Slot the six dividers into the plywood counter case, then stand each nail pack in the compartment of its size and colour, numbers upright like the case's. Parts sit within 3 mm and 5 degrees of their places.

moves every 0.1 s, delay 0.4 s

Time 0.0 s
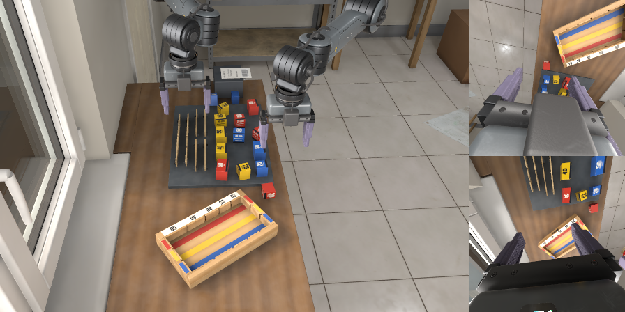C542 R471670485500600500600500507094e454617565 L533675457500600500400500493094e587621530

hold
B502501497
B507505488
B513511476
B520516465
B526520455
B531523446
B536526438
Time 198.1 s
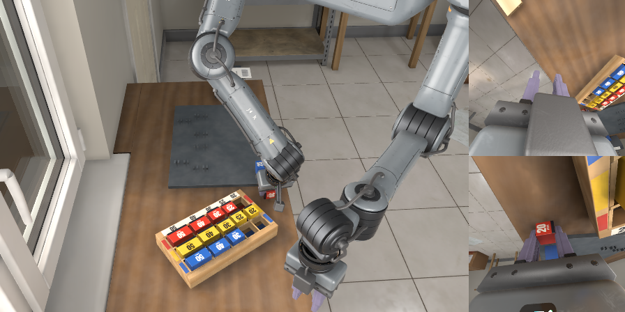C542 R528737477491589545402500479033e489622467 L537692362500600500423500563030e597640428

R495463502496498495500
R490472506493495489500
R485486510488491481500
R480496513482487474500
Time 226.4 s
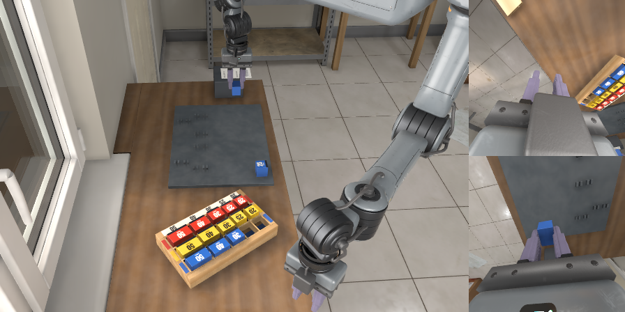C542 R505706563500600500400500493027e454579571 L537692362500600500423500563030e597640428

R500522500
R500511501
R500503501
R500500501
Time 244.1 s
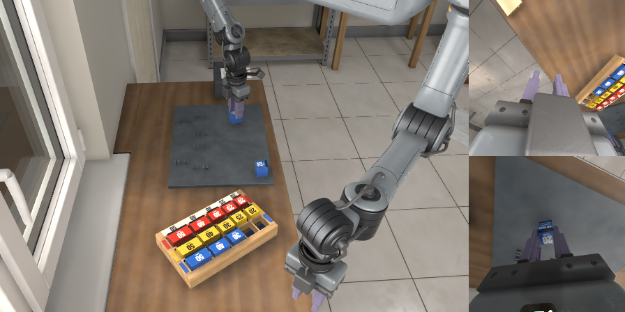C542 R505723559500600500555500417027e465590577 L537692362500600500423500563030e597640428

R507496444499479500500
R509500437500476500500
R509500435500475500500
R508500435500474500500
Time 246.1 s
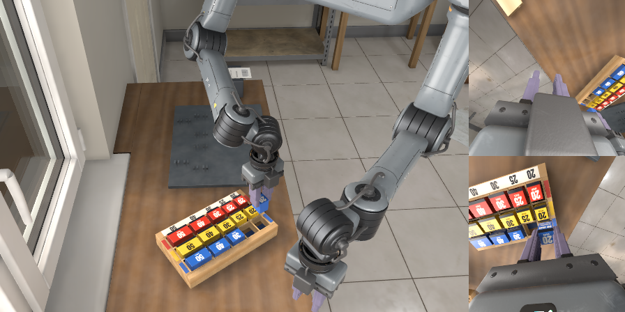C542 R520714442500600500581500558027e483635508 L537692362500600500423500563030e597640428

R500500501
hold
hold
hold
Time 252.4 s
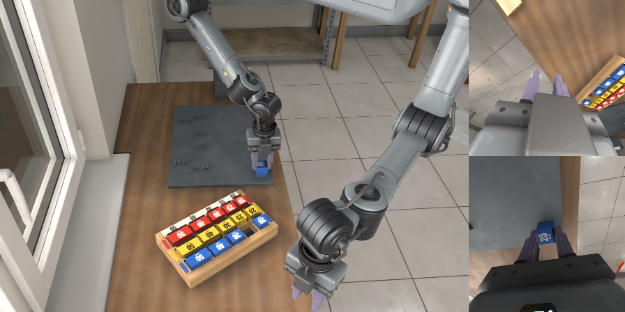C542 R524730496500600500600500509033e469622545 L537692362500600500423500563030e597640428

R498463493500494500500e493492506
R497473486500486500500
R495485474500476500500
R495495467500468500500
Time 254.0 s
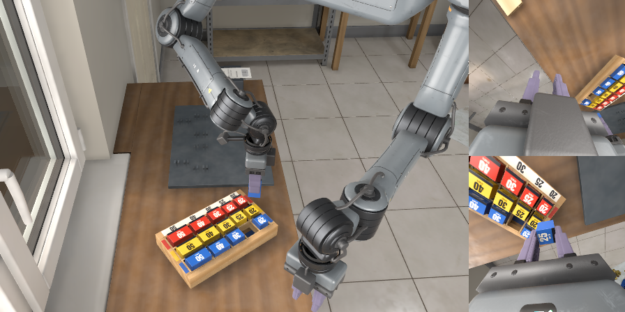C542 R516711452500600500498500600033e466626508 L537692362500600500423500563030e597640428

R496513481500480500500
R498518491500490500500
R500513497
R500505499
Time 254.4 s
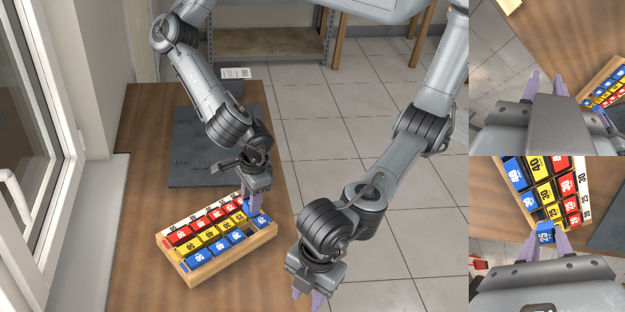C542 R513712437500600501448500586033e466622492 L537692362500600500423500563030e597640428

R500501500499500500500
hold
hold
hold
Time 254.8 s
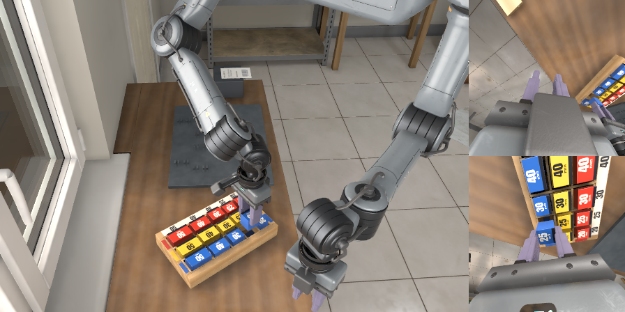C542 R512718435500600501441499581033e468622489 L537692362500600500423500563030e597640428

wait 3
R499503500
R499507500
R500512500
R501516499
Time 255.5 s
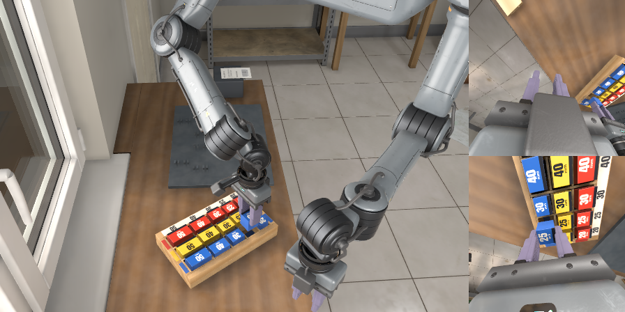C542 R512718435500600500441500581033e467623490 L537692362500600500423500563030e597640428

R501515499
R500511500
R500509500
R500509500
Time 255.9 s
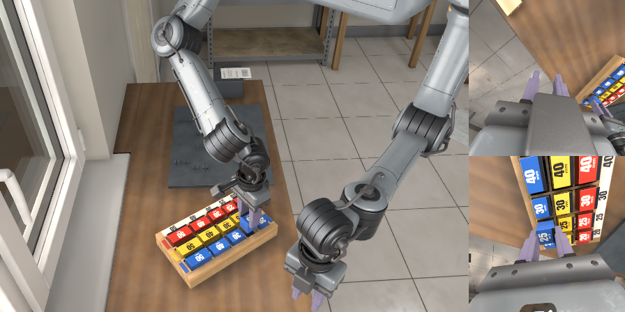C542 R512722435500600500441500581033e469623490 L536692362500600500423500563030e597640428

R500508500
R500505500
hold
hold
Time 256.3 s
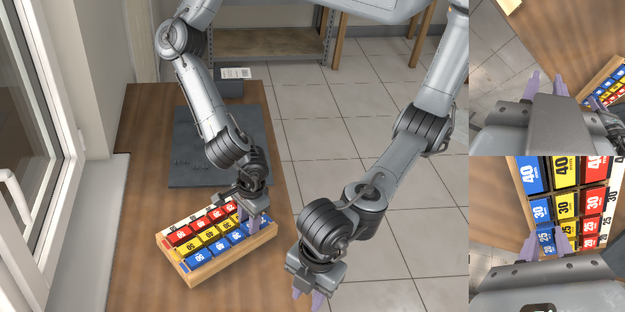C542 R512727435500600500441500581033e471624489 L536692362500600500423500563030e597640428

R500500499
hold
hold
R500500500500500500503
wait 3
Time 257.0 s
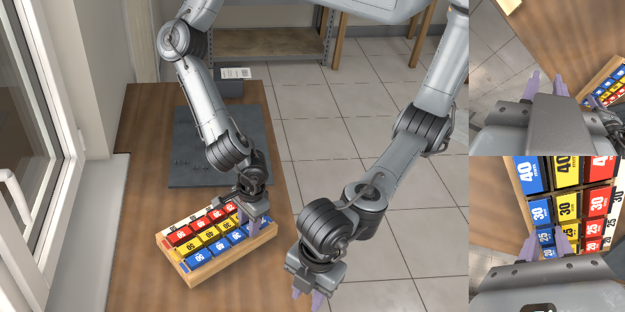C542 R512729435500600500441500581033e471625489 L537692362500600500423500563030e597640428

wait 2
R500497500
R499490500
R499477499
R496465499500500500540
R485457496500500500540
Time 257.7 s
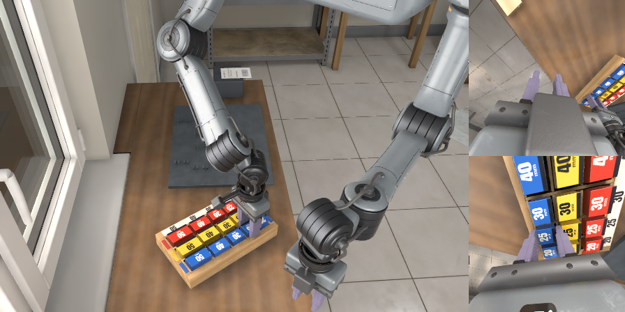C542 R512729435500600500441500581036e471624489 L537692362500600500423500563030e597640428

R472453492500500500540
R455454487501500500540e467467490
R444458485501500501540e459450483
R442469484501500501540e465453488
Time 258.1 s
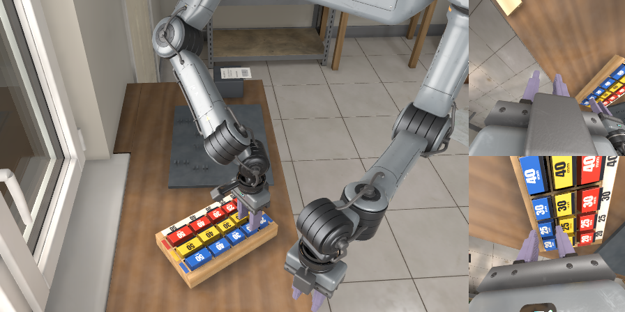C542 R511717434500600500441500580036e465621490 L537692362500600500423500563030e597640428

R451483487501500500540e479471496
R469494492501500499540
R485498495500500499540
R494500498500500500531
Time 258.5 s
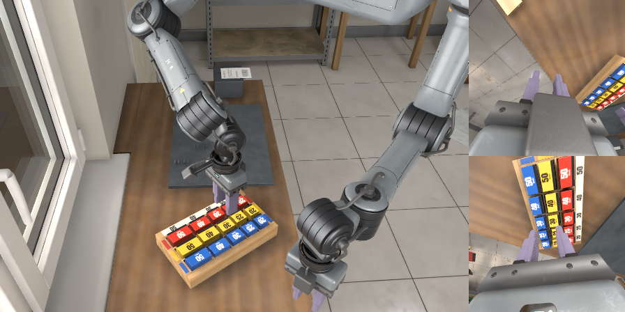C542 R490697428499600500441500580036e450604486 L536692362500600500423500563030e597640428

hold
hold
hold
hold
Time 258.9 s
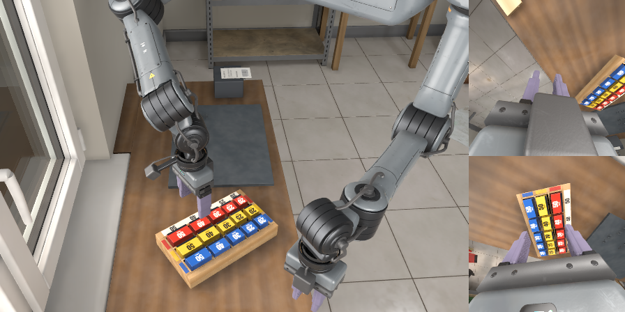C542 R478695425501600500441500581076e448600486 L537692362500600500423500563030e597640428

hold
hold
hold
hold
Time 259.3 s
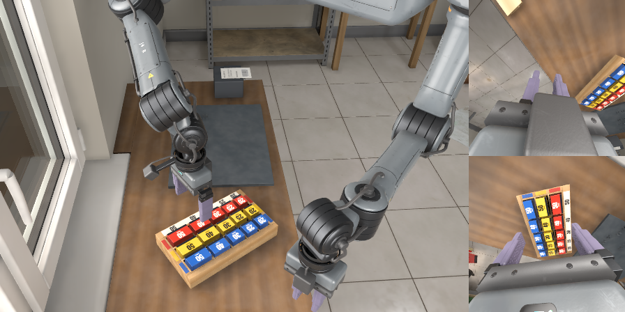C542 R478695425500600501441500581094e448600486 L537692362500600500423500563030e597640428

hold
hold
hold
hold
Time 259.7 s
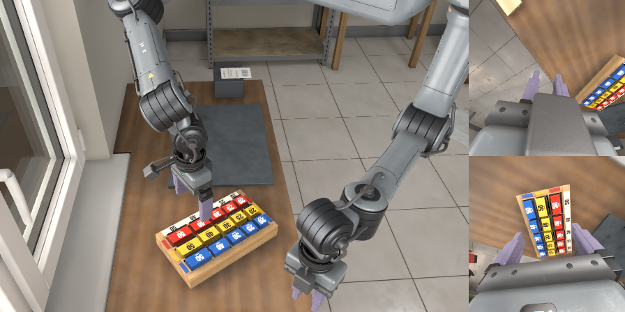C542 R478695425500600501441500581094e448600486 L537692362500600500423500563030e597640428

hold
hold
hold
hold
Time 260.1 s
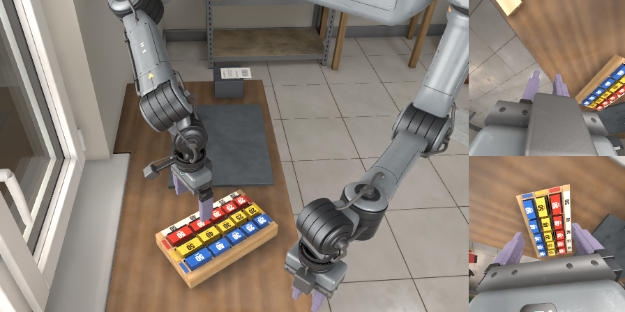C542 R478695425500600501441500581094e448600486 L537692362500600500423500563030e597640428

done
